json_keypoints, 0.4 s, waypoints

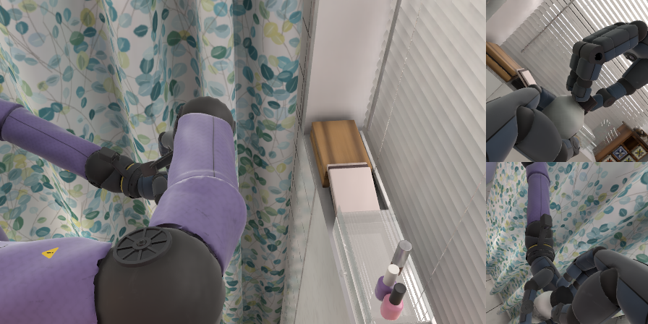R 431 -248 197, 0 0 -100, 41 91 0, 19, tips 16 21 105, 26 55 106, 7 55 106. L 418 -273 142, -38 -93 0, -93 38 -1, 2, tips 17 -28 103, 26 -45 104, 7 -45 104. Camera 101 -669 752, 53 46 -71, 65 -76 0
{"right": {"points": [430.5, -247.2, 317.4, 422.8, -265.2, 197.4, 438.6, -229.9, 197.3], "thumb": [15.7, 20.8, 105.2], "index": [26.3, 55.0, 106.4], "middle": [7.2, 55.0, 106.4]}, "left": {"points": [463.0, -161.9, 141.9, 407.6, -268.9, 141.6, 427.5, -277.1, 141.9], "thumb": [16.5, -28.2, 102.8], "index": [26.3, -45.3, 103.8], "middle": [7.2, -45.3, 103.8]}}

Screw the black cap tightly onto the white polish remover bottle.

{"right": {"points": [430.6, -247.2, 315.4, 421.6, -256.5, 195.5, 439.2, -240.0, 195.3], "thumb": [22.2, 54.9, 90.1], "index": [26.3, 31.1, 93.4], "middle": [7.2, 40.1, 100.4]}, "left": {"points": [463.5, -161.2, 142.3, 409.0, -268.6, 141.6, 427.6, -276.1, 141.9], "thumb": [20.3, -57.1, 88.8], "index": [26.3, -31.6, 97.0], "middle": [7.2, -40.6, 103.0]}}
